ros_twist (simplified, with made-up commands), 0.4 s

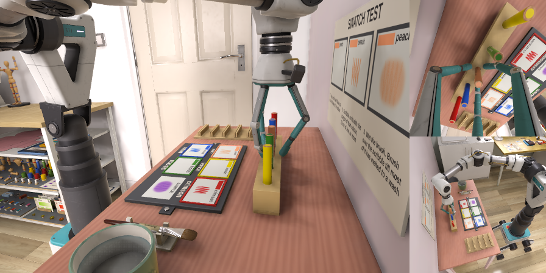R 696 -117 820, -3 2 -100, -100 -2 3, 32, tips 0 -23 199, 19 11 199, -19 11 199. Camera 731 -633 1024, -33 89 -31, 95 32 -7

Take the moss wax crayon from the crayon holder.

twist: {linear: {x: -0.009, y: -0.008, z: 0.004}, angular: {x: -0.02, y: -0.04, z: 0.00}}
gripper: {position: 0.040}
thumb: {thumb_x: 0.000, thumb_y: 0.000, thumb_z: 0.000}
index: {index_x: 0.000, index_y: 0.000, index_z: 0.000}
middle: {middle_x: 0.000, middle_y: 0.000, middle_z: 0.000}
